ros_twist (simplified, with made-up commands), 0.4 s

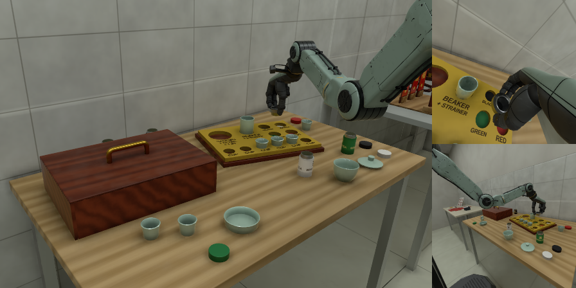R 719 -333 129, 2 -1 -100, 87 -50 2, 50, tips 20 20 148, 31 89 150, 9 89 150, -14 51 67. Base. Camera -96 771 555, 66 -64 -40, -69 -72 3

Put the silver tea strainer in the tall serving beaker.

twist: {linear: {x: 0.139, y: 0.165, z: 0.017}, angular: {x: -0.01, y: -0.01, z: 0.05}}
gripper: {position: 0.035}
thumb: {thumb_x: 0.000, thumb_y: 0.000, thumb_z: 0.000}
index: {index_x: 0.000, index_y: 0.000, index_z: 0.000}
middle: {middle_x: 0.000, middle_y: 0.000, middle_z: 0.000}
ring: {ring_x: 0.000, ring_y: 0.000, ring_z: 0.000}
cmd_vel: {linear: {x: 0.000, y: 0.000}, angular: {z: 0.000}}
